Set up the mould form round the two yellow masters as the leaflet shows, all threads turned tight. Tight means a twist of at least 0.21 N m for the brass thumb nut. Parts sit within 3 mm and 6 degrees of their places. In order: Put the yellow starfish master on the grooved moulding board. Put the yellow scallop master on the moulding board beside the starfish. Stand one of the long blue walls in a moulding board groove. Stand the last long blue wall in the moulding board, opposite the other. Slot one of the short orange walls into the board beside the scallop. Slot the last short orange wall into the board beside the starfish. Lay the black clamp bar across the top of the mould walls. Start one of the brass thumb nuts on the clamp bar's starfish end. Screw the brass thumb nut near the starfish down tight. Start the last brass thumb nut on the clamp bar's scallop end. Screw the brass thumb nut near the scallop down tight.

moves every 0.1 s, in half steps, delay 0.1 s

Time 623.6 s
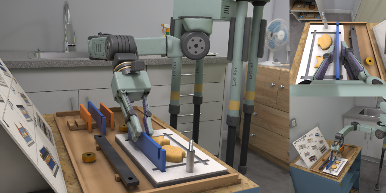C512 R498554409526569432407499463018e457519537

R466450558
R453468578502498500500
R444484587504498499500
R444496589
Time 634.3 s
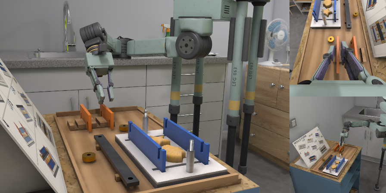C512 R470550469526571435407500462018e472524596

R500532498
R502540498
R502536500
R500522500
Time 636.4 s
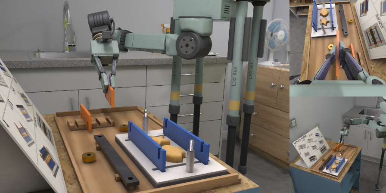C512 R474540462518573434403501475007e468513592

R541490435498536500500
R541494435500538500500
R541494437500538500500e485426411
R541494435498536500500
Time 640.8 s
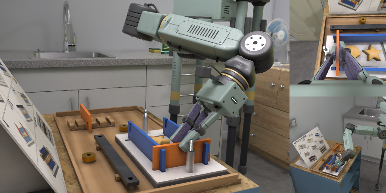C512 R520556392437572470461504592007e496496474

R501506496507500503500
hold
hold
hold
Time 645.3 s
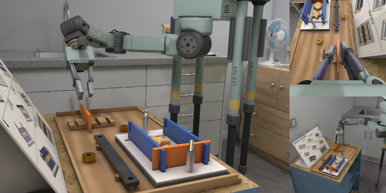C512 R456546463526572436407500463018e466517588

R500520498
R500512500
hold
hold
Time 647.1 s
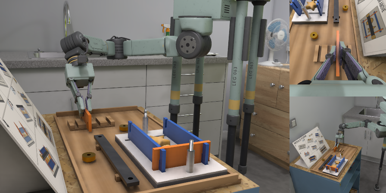C512 R455558463526572436407500463008e467524588

hold
hold
R504468497500504500500
R511438494500508500500
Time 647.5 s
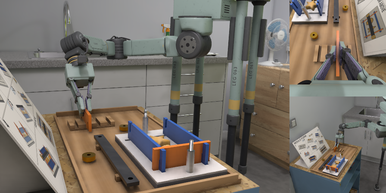C512 R455558463526572435407500463007e467524588

R522432485500520500500
R533442475500532500500
R538460472500536500500
R540474472498538500500
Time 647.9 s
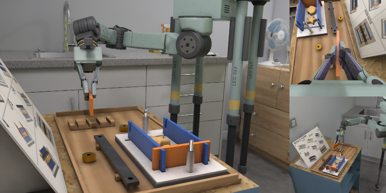C512 R461544459513572432402500481007e467512589

R539484474498536498500
R539488474500536498500
R540490472500538498500
R540490472500538500500
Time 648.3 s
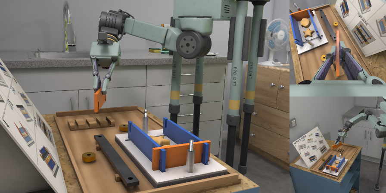C512 R470541453494572431400500508007e468494587

R541488474500538500500e488468443
R539488474500536498500e478498434
R538488472500538498500e470512420
R536488472500538500500e474500409
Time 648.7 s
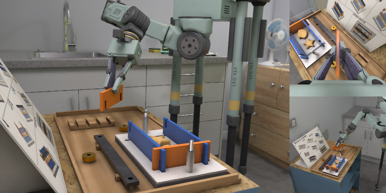C512 R478538447476572435406500535007e466486574

R539488474500538500500e483488399
R539488474500538500500e488494389
R539488474500538500500e493502382
R541490474500538500500e500508375
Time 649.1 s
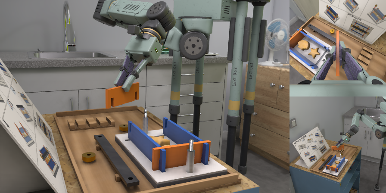C512 R487536441458572445420500560007e461485552

R541490474500536500500e513494381
R541490474500536500500e528480385
R541492474500538500500e537474392
R539498474500536500500
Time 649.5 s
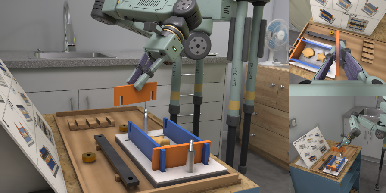C512 R496534435445572458440501580007e464484527

R537514476500534500500
R534528481500530500500e543488421
R521532489500518500500e528492454
R506528497
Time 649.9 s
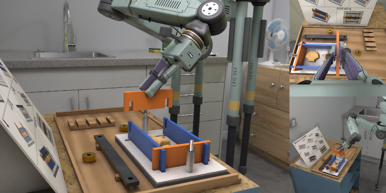C512 R504537430436572473461500592007e473480506

R500524500
R500518500
R502510500
hold
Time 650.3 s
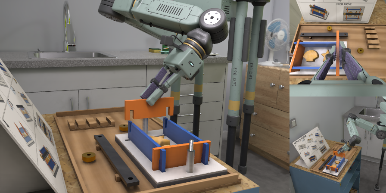C512 R504542430436572473462500592007e474482503

hold
hold
R500510500
R502520500502500502500
R502528498
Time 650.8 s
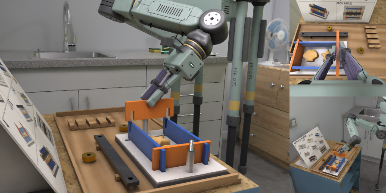C512 R504543430436572473462500592007e474482503

R500530498
R500532500502500500500
R502530500504500501500
R502526498504500501500
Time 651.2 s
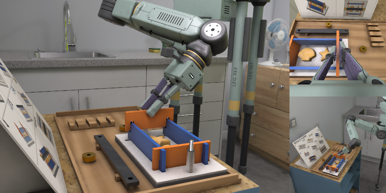C512 R504550430436572475462499592007e474485500

R500522498504500501500
R500514500
R502508500
R502506500
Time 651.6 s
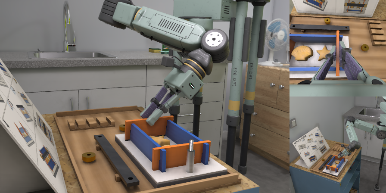C512 R504555430435572477462495592007e475488498

R502504498
hold
R501502496
R501504496498500498500
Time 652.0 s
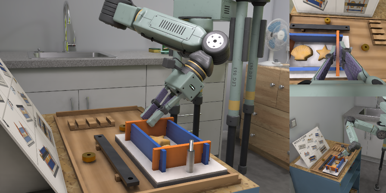C512 R504555430434572477462495592007e475488497

R500504498495500497500
R500504500493498497500
R498504502
R500502502498500498500
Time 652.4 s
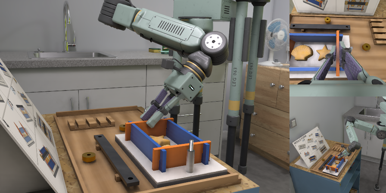C512 R504556430435572475462498592008e474488498

hold
hold
R500502500500500498510
hold
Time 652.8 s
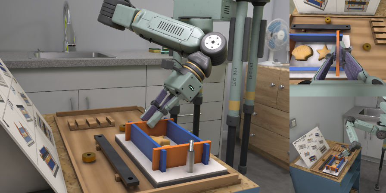C512 R504556430435572474462499592007e474489499

hold
hold
R498480500
R498448500
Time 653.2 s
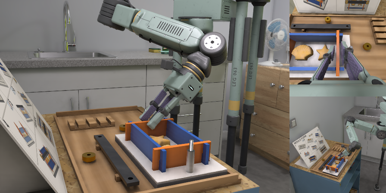C512 R504556430436572474462500592018e474489499

R498426498500496500500
R493418491500486500500
R486432484502474498500
R483462478502466498500
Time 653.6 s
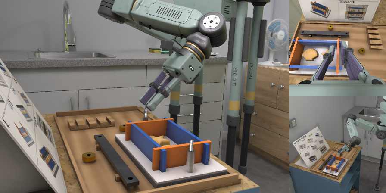C512 R503542429437572471457500590018e473482504

R480486477502464498513e469522547
R480498477502462498500e460550544
R480504477502462498500e464550544
R480508477502462498500e472534546
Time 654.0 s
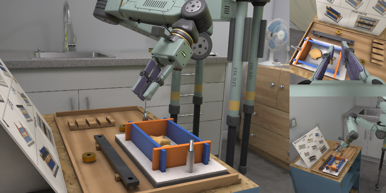C512 R499537424449574457434499576025e467485515

R481512479502462498500
R481512479502462498500
R480512477502462498500
R483512478502462498500
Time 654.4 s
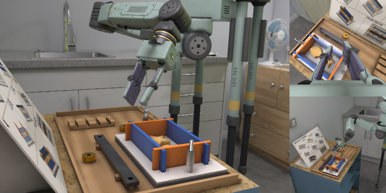C512 R495539419465576445415499553031e461493525

R483512478502462498500
R481512479502462500500
R481512479502462500500
R481512479502462500500
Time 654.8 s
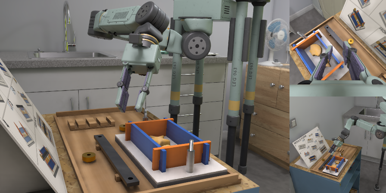C512 R491542414483577439404500527031e459499531

R483514480504462499500
R483514478504462499500
R483514478502462500500
R481514479502462500500
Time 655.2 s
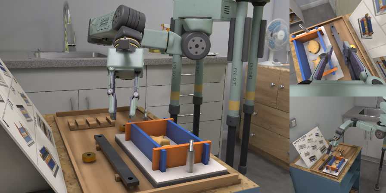C512 R487545410501579439400500498031e458505532

R481516481502462500500
R483520480502464502500
R488522486502472502500
R493522491502484502500
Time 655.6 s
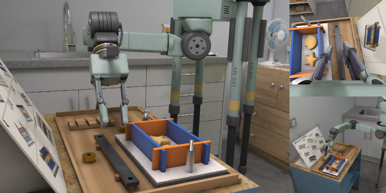C512 R483548405518580443405501470031e458512528

R495520497500492502500
R498520500
R498514500
R500506500
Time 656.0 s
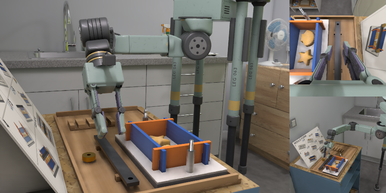C512 R481553404523581445408500462031e458516526

hold
hold
R500522500
R500546500502502500500
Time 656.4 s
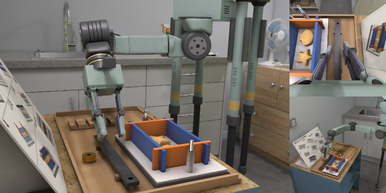C512 R481554404522581445407500462031e458516526

R500554500
R500546500
R500526500
hold
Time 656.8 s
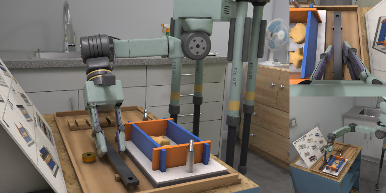C512 R481564404522581446407500463031e458521527

hold
R500498500500500500482
hold
hold
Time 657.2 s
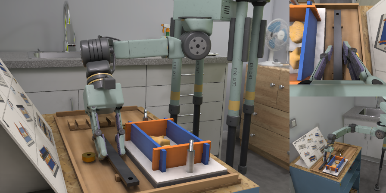C512 R481565404522581446407501463028e458522527

hold
hold
hold
hold
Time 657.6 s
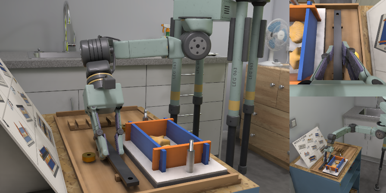C512 R481565404522581446407500463024e458522527

hold
R506468501
R515436504
R536422513
R559422520
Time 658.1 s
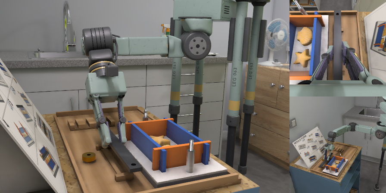C512 R484556404522581446407500463024e458518527

R578432525
R587446528
R587462528
R578478525
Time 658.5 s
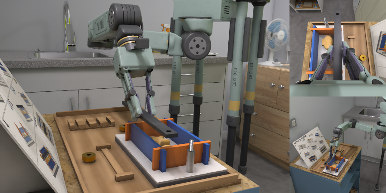C512 R501543410521581446407500463024e458508528

R547502515
R517518506
R502522500
R500518498
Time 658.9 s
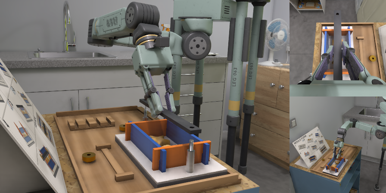C512 R510544413522581446407500463024e459505527

R500510500
hold
hold
hold
R500506500
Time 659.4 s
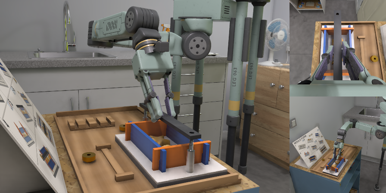C512 R510545413522581446407501463024e458507527

R500514500
R500516502
R500516502
R500518500
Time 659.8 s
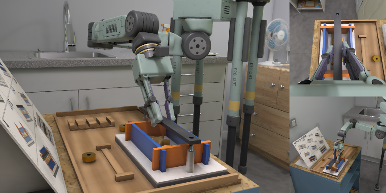C512 R510548413522581446407501463024e458508528

R500520500
R500518500500498502500
R500512500
R500506500500500500500
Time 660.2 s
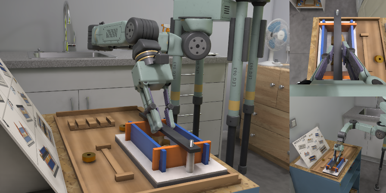C512 R510552413522581446407500462024e458510528

hold
hold
R500504500500500500510
R500504500500500500508
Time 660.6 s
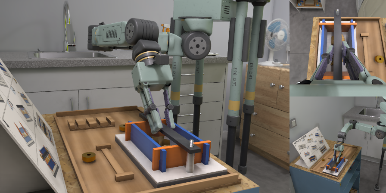C512 R510553413522581446407500462024e458510528

hold
hold
R500494500
R498468500
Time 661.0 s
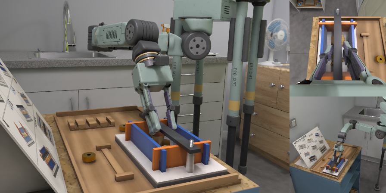C512 R510553413522581446407500462032e458510528

R495440507502498502500
R484432527511492504500
R473444548520486509506
R463476562524482513500
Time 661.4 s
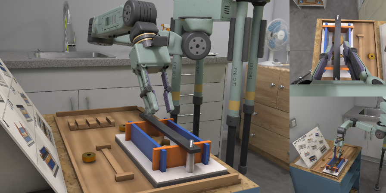C512 R508541417522584451409500459032e458504528

R460502569526478514500
R458518571528478514500
R458522569527478516500
R456524571527478518500
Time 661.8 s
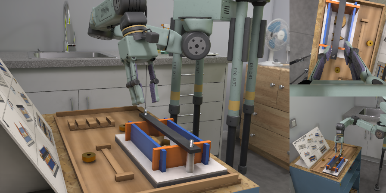C512 R499541432519594471416500445038e458498533

R456524571527478518500
R456528569525478519500
R458534569523478521500
R466546556519482517500
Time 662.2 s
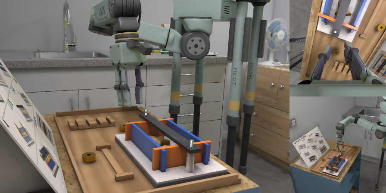C512 R489547447508599492427500432038e459495538

R477554538514488512500
R487548520507494507500
R495534509
R500524502
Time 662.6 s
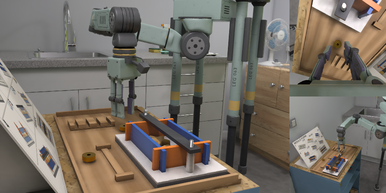C512 R485557454501600500433500426038e458496541

R502518500
hold
R500502500
hold
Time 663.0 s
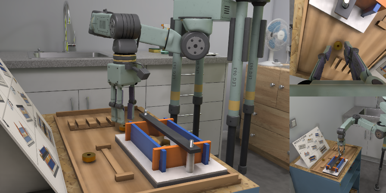C512 R485560454500600500432500426038e458497541

hold
R500504498500494500500
R500506498500488500500
R500512498500484500500
R498518500500484502500
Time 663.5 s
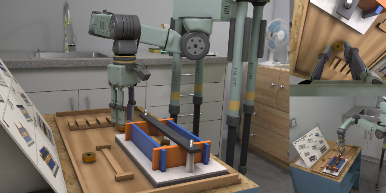C512 R485561454500600500437500422038e458498540

R500526500500490500500
R500528500
R500518500500500500500
R500506500
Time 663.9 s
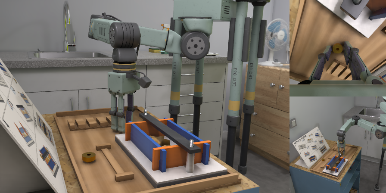C512 R485567454500600500442500419038e457501540

hold
R500500500500500500480
hold
hold
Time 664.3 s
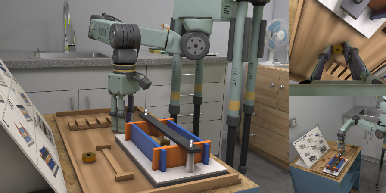C512 R485567454500600500442500419035e457501540

hold
hold
hold
hold
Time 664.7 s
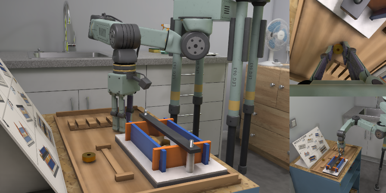C512 R485567454500600500442500419028e457501540

hold
R503468495500498500500
R510434488500496500500
R523416474500490500500
R533416461502486500500
